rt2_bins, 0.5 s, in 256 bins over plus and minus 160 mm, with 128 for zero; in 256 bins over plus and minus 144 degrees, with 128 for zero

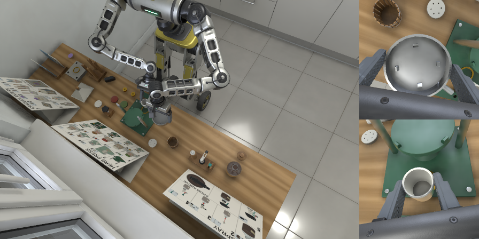R 429 53 70, 75 9 -66, 12 -99 0, 44. L 485 223 164, 24 2 -97, 8 -100 0, 99. Base. Camera 699 616 1128, -24 -29 -93, -51 85 -13

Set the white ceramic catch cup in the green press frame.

0 143 126 117 128 128 128 165 128 128 128 128 128 128 39 128 128 128
